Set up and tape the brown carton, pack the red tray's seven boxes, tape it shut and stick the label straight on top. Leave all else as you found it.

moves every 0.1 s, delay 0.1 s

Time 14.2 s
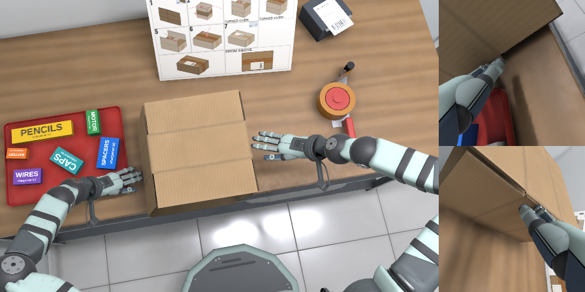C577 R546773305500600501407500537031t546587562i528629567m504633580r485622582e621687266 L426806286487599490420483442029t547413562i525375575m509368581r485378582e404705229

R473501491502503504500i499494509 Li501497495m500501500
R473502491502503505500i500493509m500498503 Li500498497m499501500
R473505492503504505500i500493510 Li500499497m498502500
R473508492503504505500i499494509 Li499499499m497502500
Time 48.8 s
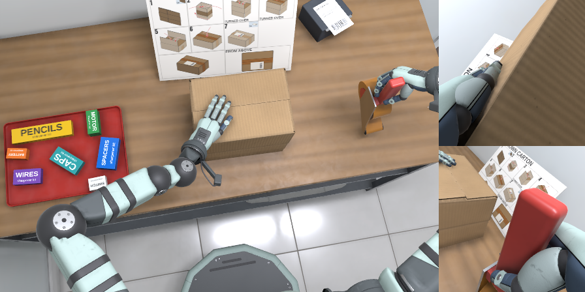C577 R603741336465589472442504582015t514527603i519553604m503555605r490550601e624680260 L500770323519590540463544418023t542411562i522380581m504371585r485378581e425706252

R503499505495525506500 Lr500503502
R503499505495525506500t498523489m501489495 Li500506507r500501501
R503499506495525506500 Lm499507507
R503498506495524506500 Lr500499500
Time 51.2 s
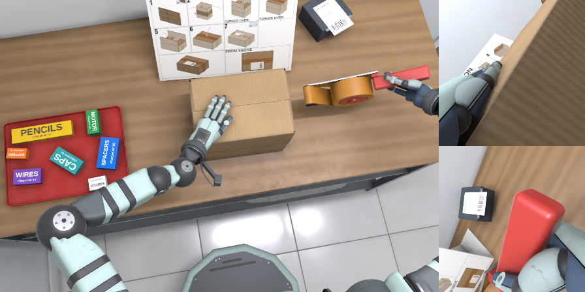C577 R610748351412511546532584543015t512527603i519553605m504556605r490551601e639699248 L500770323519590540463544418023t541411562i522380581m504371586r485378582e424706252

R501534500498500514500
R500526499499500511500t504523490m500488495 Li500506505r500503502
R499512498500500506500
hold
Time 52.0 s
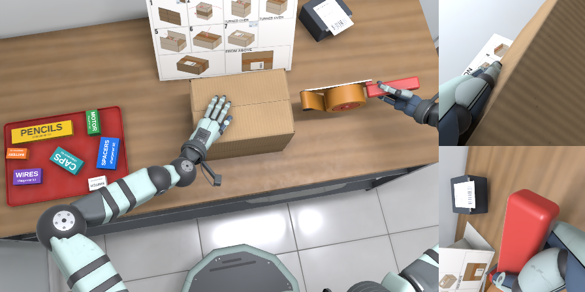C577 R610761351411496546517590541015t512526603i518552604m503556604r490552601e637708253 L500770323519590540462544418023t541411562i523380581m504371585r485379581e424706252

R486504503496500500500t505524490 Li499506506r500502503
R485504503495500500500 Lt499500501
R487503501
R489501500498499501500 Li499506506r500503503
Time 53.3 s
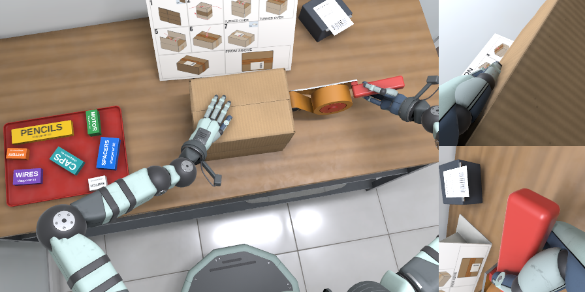C577 R602764352411500546518592535015t512526603i518552604m503556604r490551601e635706256 L500770323519590540463544418023t541411563i522380582m504371586r485378582e424706252

R495484500
R496483501500500502500 Lm500507508r500502502
R496483501500500503500
R496481502
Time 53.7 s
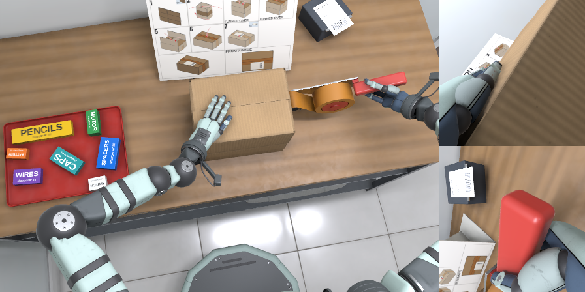C577 R601759353411500546518592535015t513526603i518552604m503556604r490551601e635704255 L500770323519590540463544418023t541411562i522380581m504371586r485378582e424706252

R496482501 Lm500507507
R496484500 Lm500508508
R496486499
R496486499499500500500 Lm500507507
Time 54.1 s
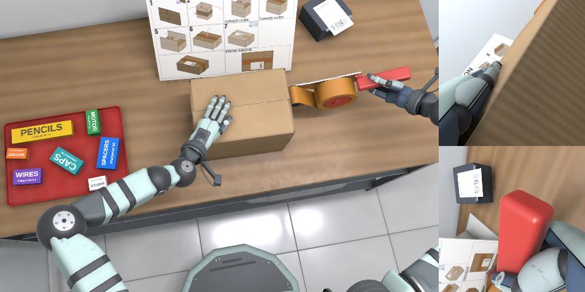C577 R601754353411499546517592535015t513526604i518552604m503556604r490551601e636702254 L500770323519590540463544418023t541411562i522380581m504371586r485378582e424706252

R497485499500500498500
R498482499500500497500
R498480499500500496500
R497478499501500495500 Lm499508507
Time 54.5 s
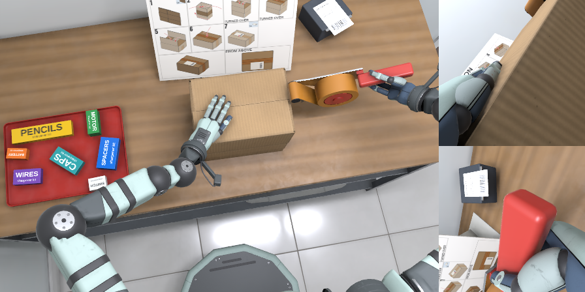C577 R600747353411502546520592534015t514526604i518552604m503556604r490551601e636699253 L500770323519590540463544418023t541411562i523379581m504371586r485378582e424706252

R492470498501500489500
R485454497503500477500
R480442495504499469500 Lm500508508
R479438493504500466500 Lm500509509
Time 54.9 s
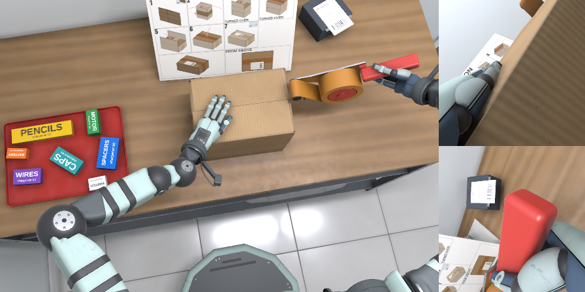C577 R598735353413518546538585537015t514526604i518552604m503556604r490551601e635690251 L500770323519590540463544418023t541411562i522379581m503371585r485378582e424706252

R478447493504499467500e470450503
R475461493505497470500
R473472494505496473500t502524490
R473475494505496474500t502525489i498486495m501485495
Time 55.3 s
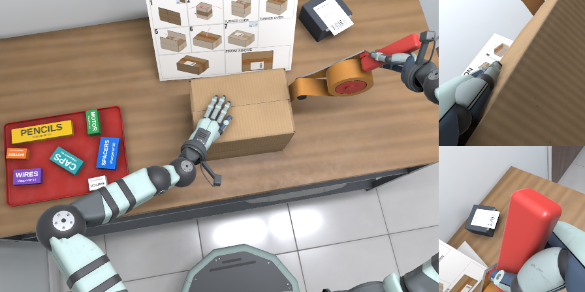C577 R589714350430554547571555544014t515527603i518552604m503556604r490550601e624669251 L500770323519590540463544418023t541411562i523379581m504371585r485378582e425706253

R472475494505495474500
R471475493505495474500
R477481494504497480500 Lm499509509
R489490497502498490500t499525489i500487495
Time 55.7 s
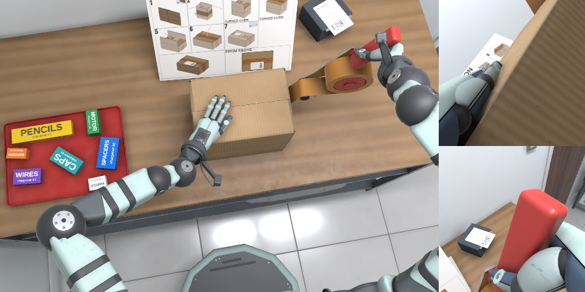C577 R580706348448571547582525551014t516527604i517552605m502555605r490548601e609655251 L500770323519590540463544418023t541411562i523379581m504371585r485378582e425706253

R498497499500499497500 Lr500503503
hold
hold
hold
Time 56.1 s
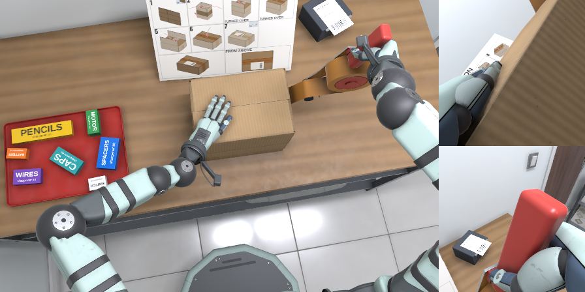C577 R577703347458577548583512554014t516527604i517552604m502555605r490548601e604653251 L500770323519590540463544418023t541411562i523380581m504371586r485379582e425706253

hold
R498500500t498525489m502486494
R499500500500500499500
hold
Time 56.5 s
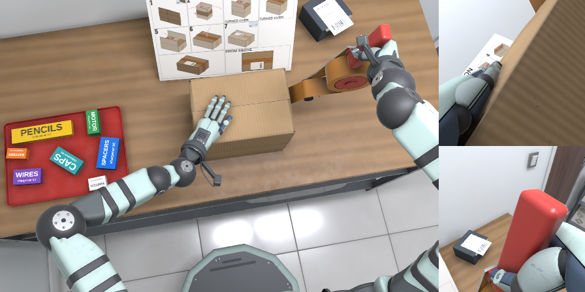C577 R576703347458577548583512554014t516527604i517552604m502555605r490548601e605653251 L500770323519590540463544418023t541411562i523380581m504371586r485379582e425706253

R499498499
Rt497526489
R496499499 Lm500508509
R485502497501499499500
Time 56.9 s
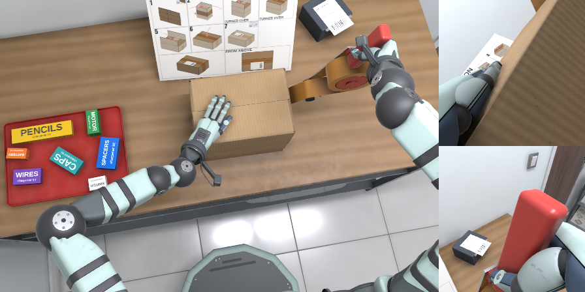C577 R576703347458577548583512554014t515526604i517552604m503555605r490548601e604653251 L500770323519590540463544418023t541411562i523380581m504371586r485379582e425706253

R473505495502497498500
R467506494502495498500 Lm500507508
R467507495502495498500 Lm499508509
R475510496 Lm499508508
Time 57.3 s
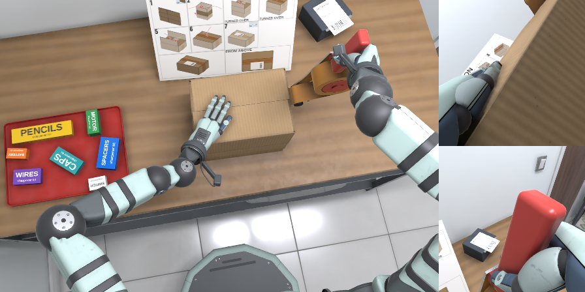C577 R567705346458577548581509558014t513527604i517551604m503555605r490549601e600652252 L500770323519590540463544418023t541411562i523380581m504371586r485378582e425706253

R483512497 Lm499509509
R491511498 Lm499508508r500503504
R497510499
R500507500 Lm499508508r500503504
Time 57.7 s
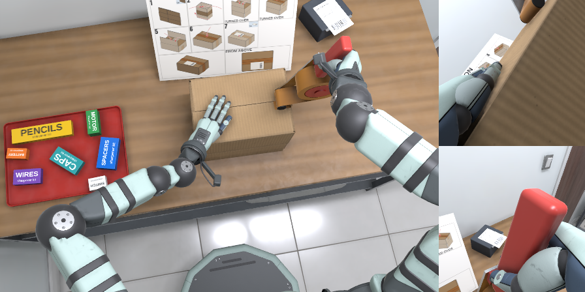C577 R559710345457576548580508560013t515526604i517550604m503554605r490548600e596651254 L500770323519590540463544418024t541411563i523379581m504371586r485378582e425706253

Rt495526488i500490496 Lm499507507r500502503
Li499506505
Lm499508508r500503503
R498503500
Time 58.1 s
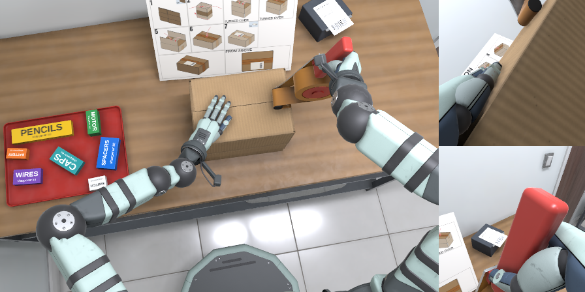C577 R559711345456576548580509560013t516527604i517550604m503554605r490547600e597652255 L500770323518590540463544418024t540411563i523379581m504371585r485378582e425706253

R492503499 Lt500500499i499505505m499509508
R484503498t493526489 L496508497i499504505m499509508
R478504497499500498500 L496492497
R475504497499500499500 L491475494495499502500t502500500m499509508
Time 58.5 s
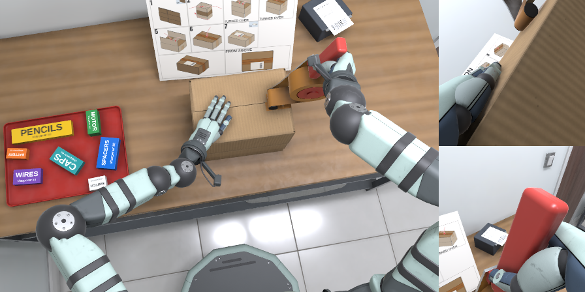C577 R555711344456576548580509560013t516527604i517550604m503554605r490547600e595652255 L500770323518590540462543418022t540411562i522380582m504372586r486379583e425706253

R472505496499500501500 L471471481493497502500t504501501i500503503m499508507e480476480
R470505495499500501500 L451476467491495503500i501498498m500498499r499497497
R470504494499500500500t492526488i500490497 L440483460489495504500t504501500i501496496m501494495r500496496
R469504494499500500500 L438484459489495504500t503501500m501493494
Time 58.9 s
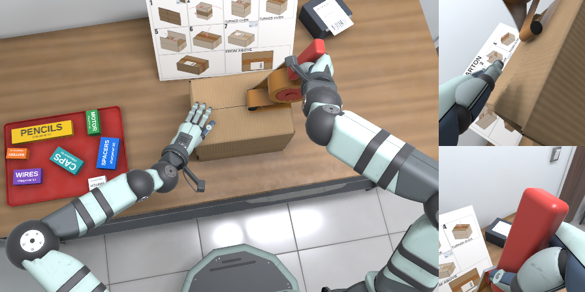C577 R543712344453574548579512559013t516526604i517550604m503554605r490547600e587651257 L485760314512594531465533412019t544412563i522383585m503378593r485382586e416697243

R470505496499500501500 L439485460489494504500m501494494r500498497
R471506497499500501500 L444486464489494503500i500499499r500498497e475496449
R472506497499500502500t491526488 L466492477493497502500m500498498e485503468
R471506497499500502500 L488497491
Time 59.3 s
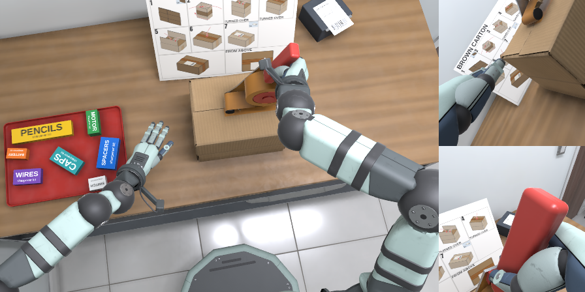C577 R530713342450572547579516559013t516526604i517550604m503554605r490547600e579651259 L460754298506598518471519406025t546413563i523380581m504371586r486380584e403692221

R471506498499500502500 L500500499499500501500
R471506498499500502500
R471506498499500501500
R471505497499499501500
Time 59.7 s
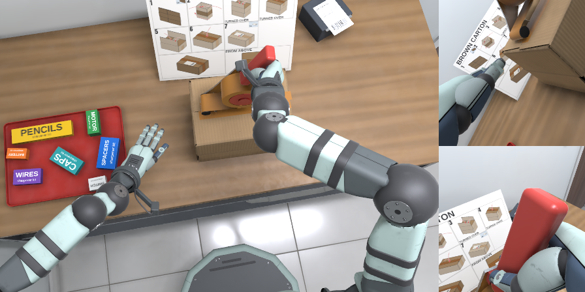C577 R517714341445570547578522559013t515526604i517550604m503554605r490547600e570653261 L459755297505599516471517406025t546413563i523379581m504371586r486380584e402692218

R477505497499499501500 L500499498
R484505498499500500500
R488503500500500500500t490526488i500491497
R489501499501500501500
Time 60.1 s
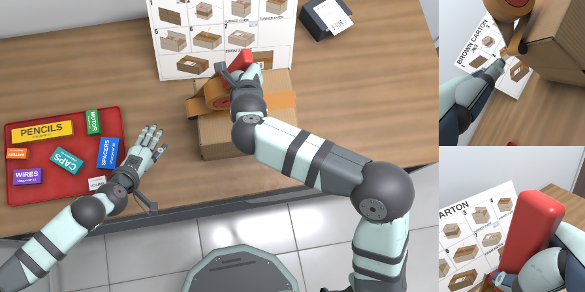C577 R507716341443569545577525559013t512526604i517550604m503555605r490548601e562655263 L459755297505599516471517406025t546413563i523379581m504371586r486380584e402692218

R486505497500500503500
R484508497500500503500 L501499499
R488510498500500502500t495526488i499492497m501485493
R495511499
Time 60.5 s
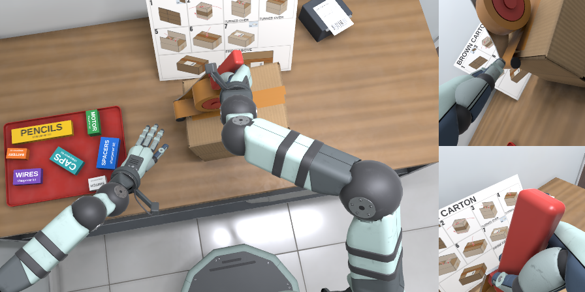C577 R501717341440566545576528559013t511526604i518550604m503555605r490549601e559657264 L459754297505599516470517406025t546413563i523379581m504371586r486380584e402692218

R501512499
R502508499
R500496498500500501500
R499482498499500502500
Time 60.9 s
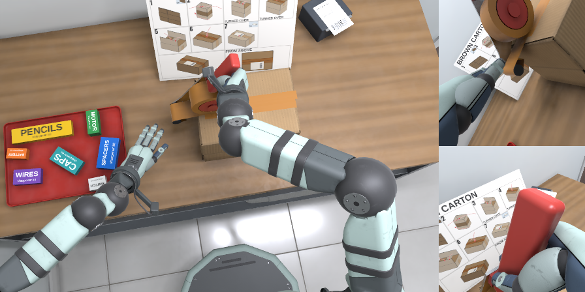C577 R499721340439565545575529559013t511526604i517550604m503555605r490549601e558659265 L459754297505599516470517406025t546413563i523379581m504371586r486380584e402692218

R506466499500500504500e512492495
R514458498501500504500t499525489i500493497r500495498
R514470497
R507487497500500501500t501525490i499493498
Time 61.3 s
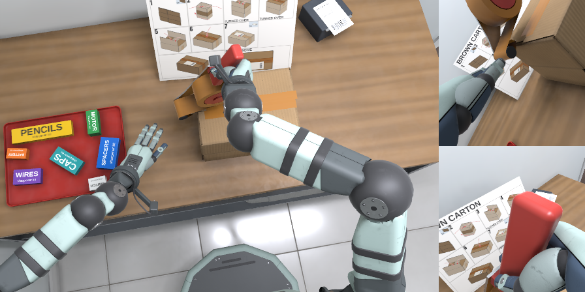C577 R502709341436562545574533559013t508527603i518549604m503556605r489552601e562655263 L459755297505599516471517406025t546413563i523379581m504371586r486380584e402692218

hold
hold
Rt502525489
hold
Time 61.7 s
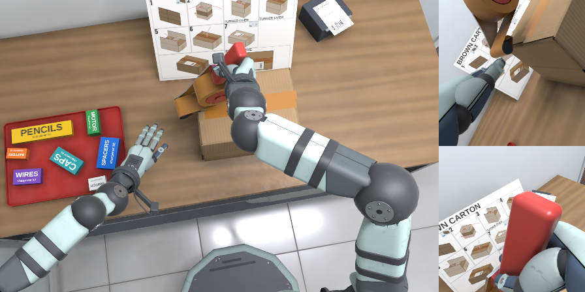C577 R502708340436562545574534559014t508526604i517550604m503556605r489552601e563654262 L459755297505599516471517406025t546413563i523379581m504371586r486380584e402692218

R504498497
R506498497 L503498498
Rt503525489 L503498498
R503498498
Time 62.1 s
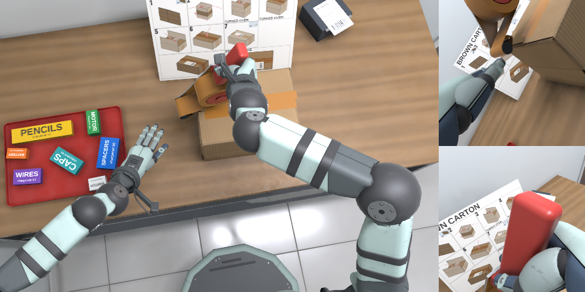C577 R503708340436562545574534559014t509527604i517550604m503556605r489551601e564654262 L459754297505599516470517406025t546413563i523379581m504371586r486380584e402692218

hold
hold
hold
R527498501500500502500t503525489
R553497503
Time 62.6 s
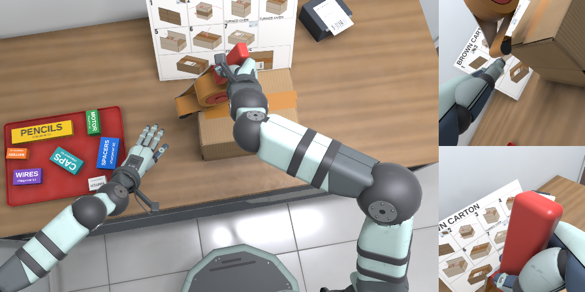C577 R503708340436562545574534559013t510527604i517550604m503556605r489551601e564654262 L459754297505599516470517406025t546413563i523379581m504371586r486380584e402692218

R567497505500500503500
R566497504
R563497504499500503500
R560497503
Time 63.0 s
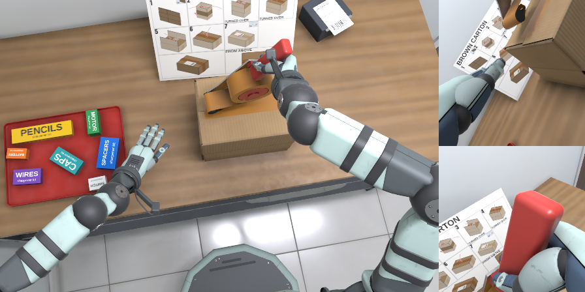C577 R524707342434560545573536558013t511527604i517550604m503555605r489550601e587653260 L460754297505599516470517406025t546413563i523379581m504371586r486380584e402692218

R560497503499500502500t503525489r501495498
R560497504500500503500
R562497504500500503500
R562497504500500502500
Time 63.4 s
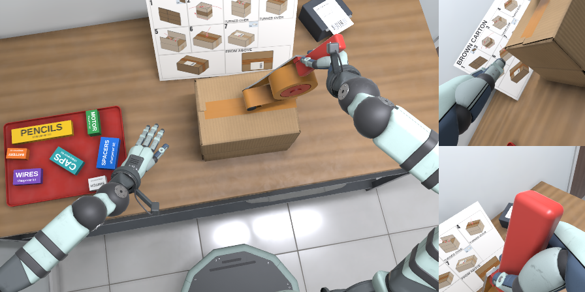C577 R553706345432558544571539558013t511527604i517550604m503555605r490550601e608658255 L459754297505599516471517406025t546413563i523379581m504371586r486380584e402692218

R561497504499500502500
R559500504499500503500
R550517503499499503500t504525489
R541536502498498503500
